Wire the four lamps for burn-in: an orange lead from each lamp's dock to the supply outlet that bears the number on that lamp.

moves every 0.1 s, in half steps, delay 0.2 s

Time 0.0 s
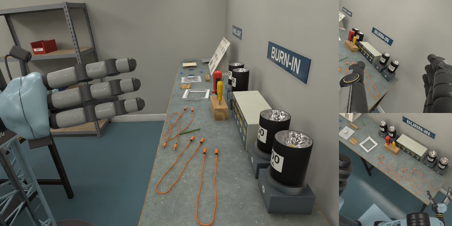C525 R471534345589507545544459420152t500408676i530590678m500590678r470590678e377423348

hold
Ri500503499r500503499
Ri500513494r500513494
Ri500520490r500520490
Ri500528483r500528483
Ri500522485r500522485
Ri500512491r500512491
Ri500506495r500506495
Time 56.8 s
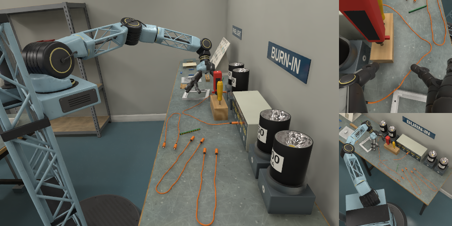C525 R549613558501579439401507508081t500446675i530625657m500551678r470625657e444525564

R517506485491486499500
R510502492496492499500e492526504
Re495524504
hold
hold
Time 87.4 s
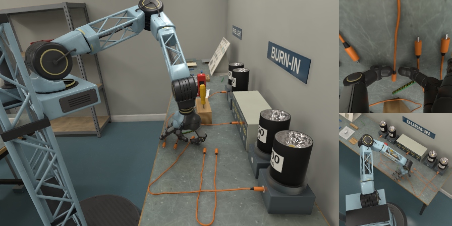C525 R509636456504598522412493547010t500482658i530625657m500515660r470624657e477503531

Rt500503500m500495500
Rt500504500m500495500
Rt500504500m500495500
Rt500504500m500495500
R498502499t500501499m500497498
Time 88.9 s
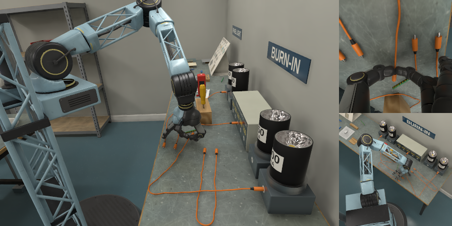C525 R509630456504598522412493547000t500487659i530610668m500508661r470612667e475498531

R500492500
hold
Rr500499501
hold
R503498499500504500500
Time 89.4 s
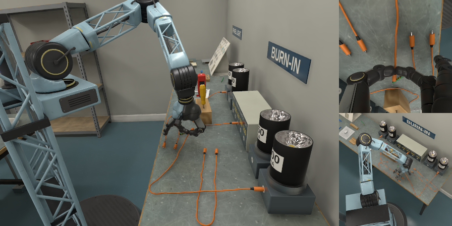C525 R509625456504598522412493547000t500487659i530603672m500508661r470603672e473494532

R509496501500510500500e499504502
R518494502500516500500e498502503
R525494502500522500500m500493496e498500503
R531490501500530500500t500505497i500497501r500497501
R535488502502536501500i500495502m500491495r500495502
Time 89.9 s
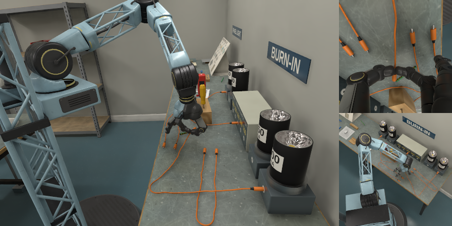C525 R512624456506598521417493555000t500487659i530603672m500508661r470602672e473494532

R538488504503536499500t500506496i500494503r500495503
R538488504501536498500m500490494r500496502
R538488504501538498500t500507496i500497502m500489493
R537490503500538500500i500498501r500498501e493500507
R535494502500536500500r500499501e494506508
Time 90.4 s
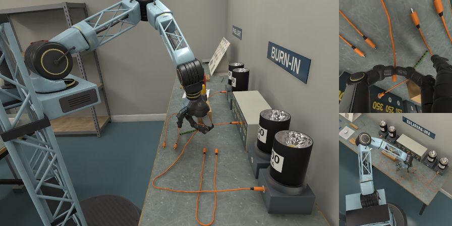C525 R522621457512597519439492579000t500487659i530597675m500508661r470597675e472492532

R534498503501536498500
R533500505501536498500i500499500
R531502504501536498500r500499500
R531504504501538498500
R532504502500536500500
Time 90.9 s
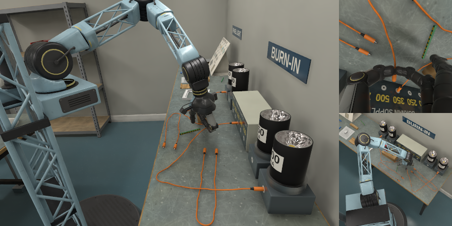C525 R531620457518597515467492594000t500487658i530595676m500508661r470595676e471492533

R534506503500532500500e499516509
R537508505501528498500e502518508
R539512509501520498500
R541514508500512500500
R539514509
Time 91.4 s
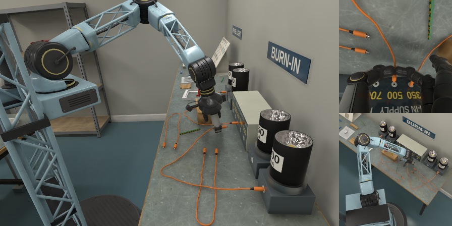C525 R541622458522597509500491600000t500487659i530594676m500508661r470594676e471495535

R534514510t500506496m500490494
R523510508499500497500t500504497m500493496
R516506505t500504498i500503499m500494497r500503499
R508502503i500505498r500505498
Ri500506497r500506497
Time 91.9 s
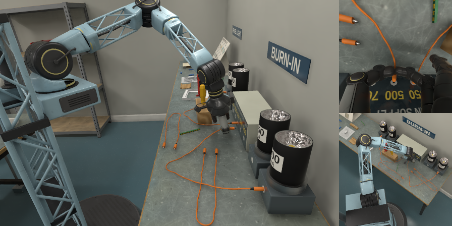C525 R550625460523597508504491600000t500487659i530594676m500508661r470594676e474499534

Ri500505498
Rr500503498
R502500501i500502499r500502499
R508504498
R514510497
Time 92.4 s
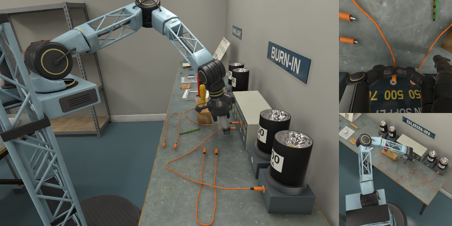C525 R551626461523597508504491600000t500487659i530602673m500508661r470601673e474499534

R514510497
R511506498
R510504499
R507504500
R506502502
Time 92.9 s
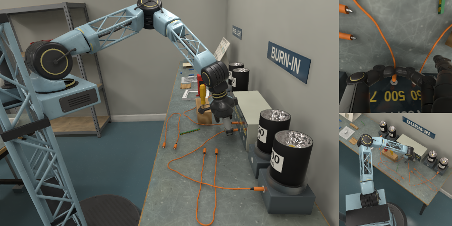C525 R554628460523597508504491600000t500487659i530602673m500508661r470602673e476501532

R504500501
hold
hold
hold
R502498501500498500500
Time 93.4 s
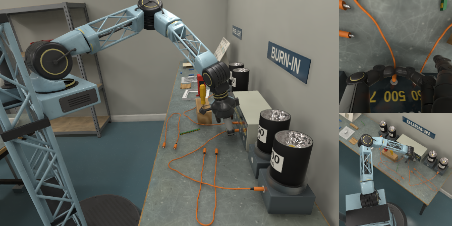C525 R555628460523597508504491600000t500487659i530602673m500508661r470602673e476502532

R503498502500494500500
R505498503500492500500m500493496
R506498502500492500500t500505497i500498501r500498501
R507498500i500496502m500491495r500496502
R510500499500498500500t500506496i500495503r500495503e504510498
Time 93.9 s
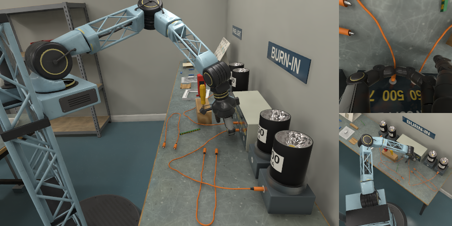C525 R555628461523597509500491600000t500487659i530602673m500508661r470602673e476502532

R512500501i500495502m500490494r500495502
R513500499t500507495m500489493r500496502
R516498498t500507496
R516498498i500499501
R514498500
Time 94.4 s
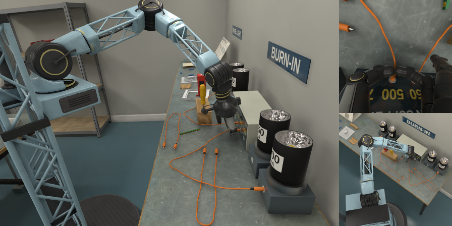C525 R557628461522597509498491600000t500487659i530596676m500508661r470596676e477503531

R514498500
hold
R514498500
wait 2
R510498499
R507498500
R503500499
R500500500
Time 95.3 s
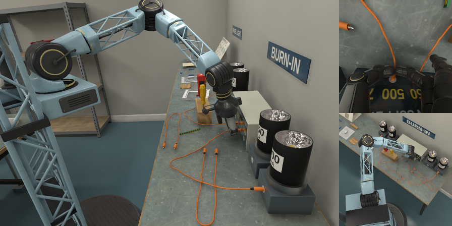C525 R557628461522597509498491600000t500487659i530595677m500508661r470595676e477503531

R497500501
R494500501
Rt500506496m500490494r500499500
Rt500504497m500493496
Rt500505497m500492496
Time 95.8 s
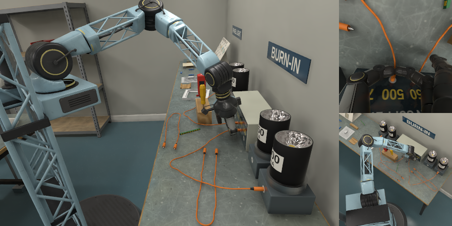C525 R557628461523597509498491600000t500487659i530595677m500508661r470595676e477503531

Rm500491495
Rr500501500
Rt500503497i500508496m500496496r500509496
Rt500497499i500520488m500505499r500520489
Rt500492500i500521487m500511499r500522486
Rt500492500i500516489m500512500r500522484
Ri500513490m500508501r500513490
R498500499i500510492
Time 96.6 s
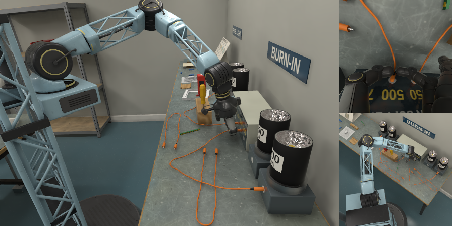C525 R557628461523597509498491600008t500483658i530613666m500514659r470614665e477503531

Rr500503498
hold
hold
R500498500
R498492499
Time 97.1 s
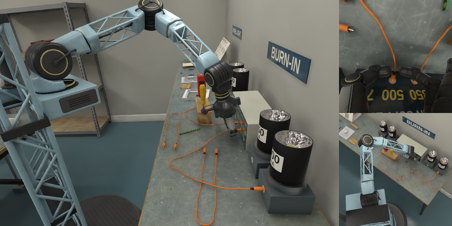C525 R556628461523597509498491600017t500478658i530625657m500519660r470625656e477503531

R497484501
R494472498
R490460493500504500500
R485446483500510500500
R481436471499518502500e484464502
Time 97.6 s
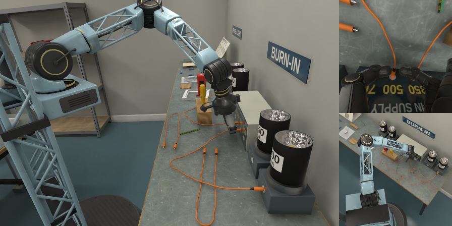C525 R555623460523597509499491600017t500478658i530625657m500519660r470625657e476500531

R475432455499526502500e486466500
R474432445499532502500e487462494
R473432436499536502500e492468490
R472432434499536502500
R471434435499536502500
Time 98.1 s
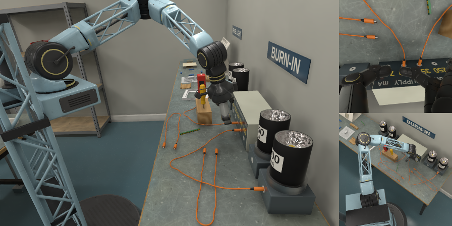C525 R549606449524597503521491597017t500478658i530625657m500519660r470625657e472490531

R470438440499538502500
R467450456499538502500
R463466480499538502500
R455488514499538502500e466510545
R449508538499538502500
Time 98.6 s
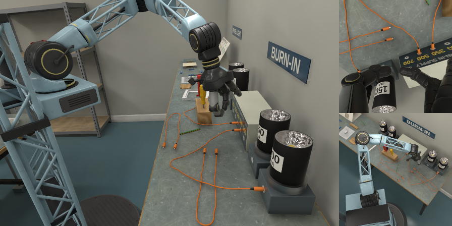C525 R541590434523597495553492584017t500478658i530625657m500519660r470625657e469482529

R444524559499536502500
R440532568499536502500
R441536571499538502500e432536575
R440536573501538503500e429538571
R440534573501536503500e427536564
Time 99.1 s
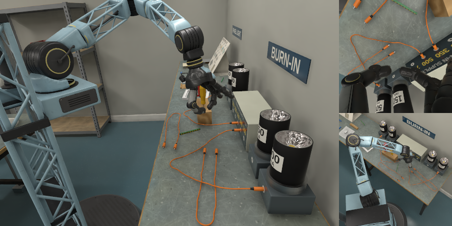C525 R526594447519597487579493560017t500478658i530625657m500519660r470625657e456486545

R441534571501536503500
R442534570501536503500
R444534563501538503500
R449532548501538503500
R455532528501536503500
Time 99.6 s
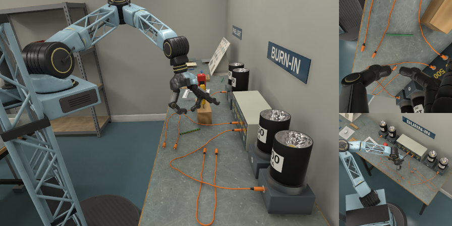C525 R510604466512598482595494529017t500478658i530625657m500519660r470625657e436495562

R464532507501536503500e486534517
R468530493501538503500
R472530484502538501500
R474530478502536501500
R474530478502536501500
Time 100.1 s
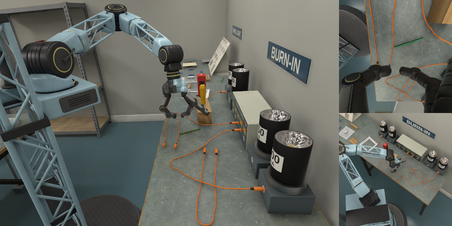C525 R499612470503598478600495493017t500478658i530625657m500519660r470625657e427503568

R475528479502536501500
R482530476502532501500
R492534476501524503500
R504538476499516502500e535536490
R513538477500510500500e537536488
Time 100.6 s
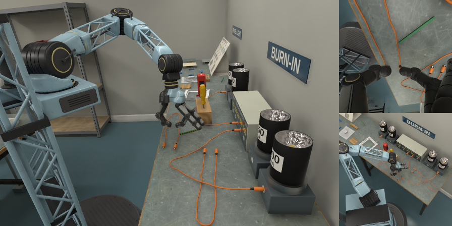C525 R493621464496598480592496462017t500478658i530625657m500519660r470625657e434509567

R519536479
R522530481
R514522486
R510512492
hold
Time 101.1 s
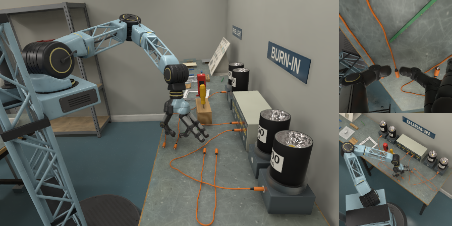C525 R496629459494598480590497456017t500478658i530625657m500519660r470625657e444517563

hold
R500500500
hold
hold
R497502498500502500500
R496504495
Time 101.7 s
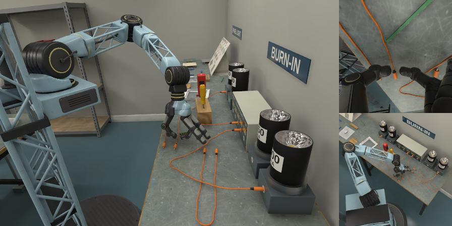C525 R498631457494598480590496457017t500478658i530625657m500519660r470625657e446518562

R496506492500502500500
R496506492500502500500
R496508492500502500500
R496508492500504500500
R496506492
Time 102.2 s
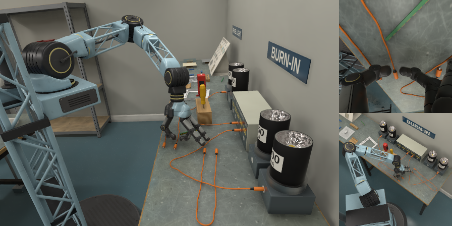C525 R497632456494598480589496455017t500478658i530625657m500519660r470625657e447519562

R496506492500502500500
R496508495
R498510496
R498510496
R499508497
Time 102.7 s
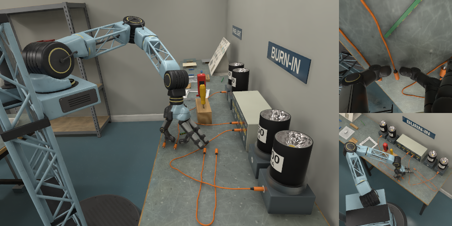C525 R496634454493598480588496453017t500478658i530625657m500519660r470625657e449520561

R500508500
R500506500
R500498500
Rt500500501i500499501
R500500500
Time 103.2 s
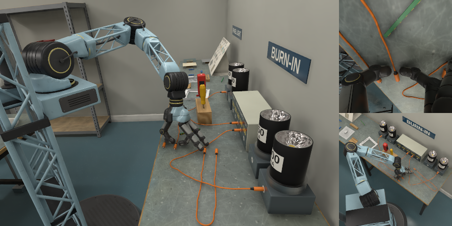C525 R495636454493598480588496453017t500479657i530625656m500519660r470625657e449521560

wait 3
R502500501t500502500m500498500
R502498501t500505500m500495500
R500500500m500495500
R500502500t500504500m500495500
Rt500504500m500495500
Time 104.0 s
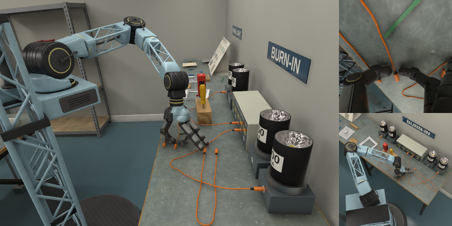C525 R496636454493598480588496453012t500481658i530625657m500516660r470625657e449521560

Rm500495500
Rt500504500m500495500
Rt500504500m500495500
Rt500504500m500495500
Rt500505499m500500499
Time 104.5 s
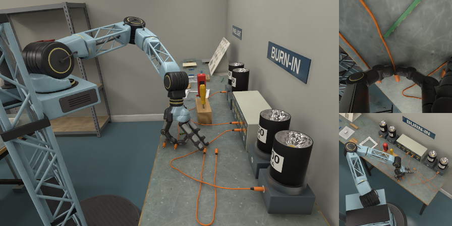C525 R496636454494598480588496453000t500486658i530625657m500510661r470625657e449521560

R501502498t500505499
Rt500502498i500499501m500495497r500499501
R500498500t500502498i500495504m500491496r500496503
R500494500i500493506r500495505
R500488500i500493506r500495504
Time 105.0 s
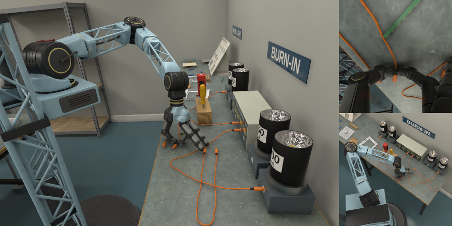C525 R496636454494598480588496453000t500489658i530624657m500510661r470624657e449521560

R500480500i500492506r500492506
R500472500t500503498i500492506m500494497r500492506
R500466500i500492506r500492506
R500462500i500492505r500492505
R498464499i500495503r500493504
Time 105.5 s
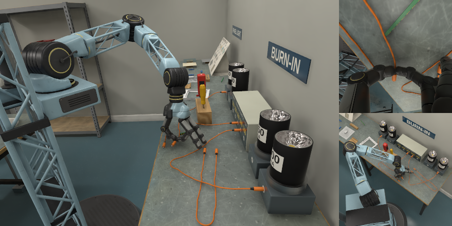C525 R496631454494598480588496453000t500487658i530613666m500509661r470614666e449518561

R498478499i500497502r500495503
R500492500i500496502r500495503
Re499508502
Ri500497501
Ri500499501
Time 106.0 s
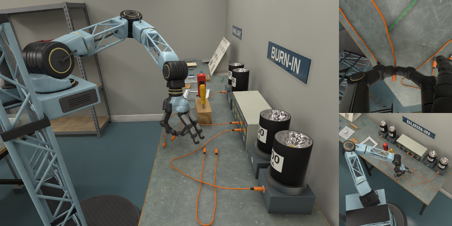C525 R496625454494598480588496453000t500487658i530605671m500509661r470605671e447513561

R500498500
R501490503500498500500
R502476508500494500500i500499500
R503456514500488500500
R503438521500484500500
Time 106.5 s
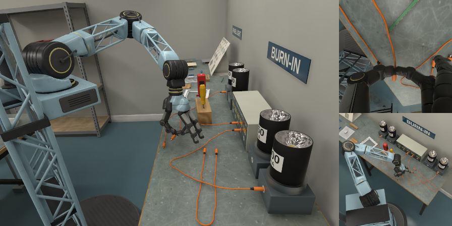C525 R496623454494598480589496454000t500487658i530603673m500509661r470603672e446513561

R508424532500478500500
R512416539502472501500i500499501m500493496r500498501e445446514
R515418546502468501500t500504497i500496502m500492495r500496502
R519424551501466503500t500505497i500495503m500491495r500495502
R521426555499464502500i500495502m500490495r500495502
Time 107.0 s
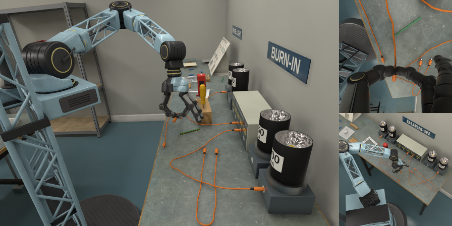C525 R498604462498598480596496473000t500487658i530602673m500508661r470602673e436501564

R523428556502462501500t500506496i500496502m500489494r500496502
R523430556502462501500i500497501
R526432555502462501500r500498501
R524434559502462501500
R522438560502462501500
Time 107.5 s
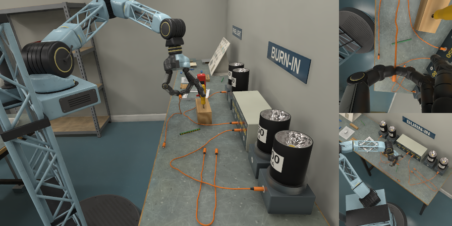C525 R504585477504598481600497508000t500487658i530596676m500508661r470596676e420487565

R519450565502462501500
R516462570502462501500
R511472574500464500500i500499500
R510480579503462499500
R509486580503462499500
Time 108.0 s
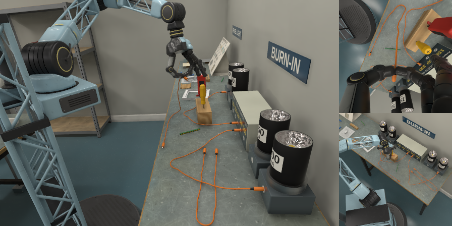C525 R509571495510598485591498542000t500487658i530595676m500508661r470595676e408476564

R512486580502462501500
R509486580502462501500
R509486580503462499500
R509486580503462499500
R512488580502464501500
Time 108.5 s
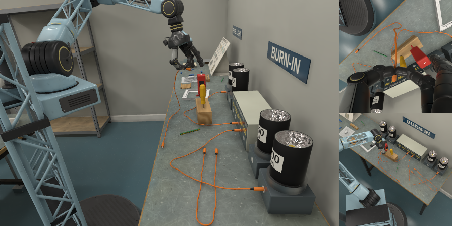C525 R512567517514599490570497572000t500487658i530594676m500508661r470595676e398471563

R516498580502464501500
R522508579503464499500
R529522579503468499500
R536536579503470499500
R544548579503470499500
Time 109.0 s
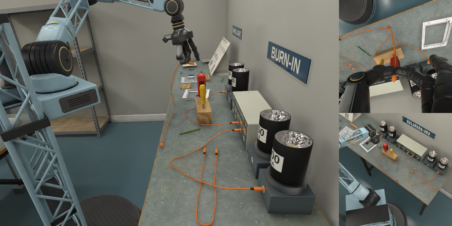C525 R517566539516599496542497591000t500487658i530594676m500508661r470595676e396468562

R546554579503472499500
R547556577503474499500
R548560572503474499500
R550562555503478499500
R553566535503482499500
